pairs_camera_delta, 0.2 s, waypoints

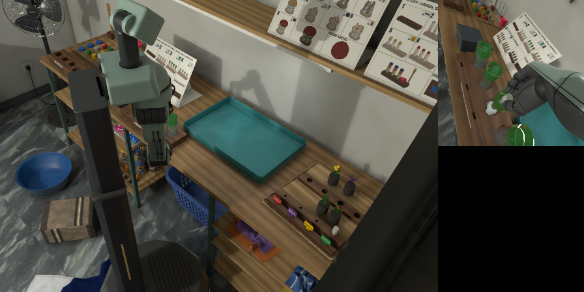R -313 -210 2037, -4 74 67, 8 -67 74, 18, tips 20 37 149, 31 73 150, 8 74 150, -14 51 67. Base. Camera 1400, 3 -74 -68

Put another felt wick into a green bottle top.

position x=+0 y=+0 z=+0 grip=+10 thumb thumb_x=+0 thumb_y=-5 thumb_z=+0 index index_x=+0 index_y=+5 index_z=+0 middle middle_x=+0 middle_y=+5 middle_z=+0 ring ring_x=+0 ring_y=-3 ring_z=+7 | base forward=+0 left=+0 turn_left=+0.0
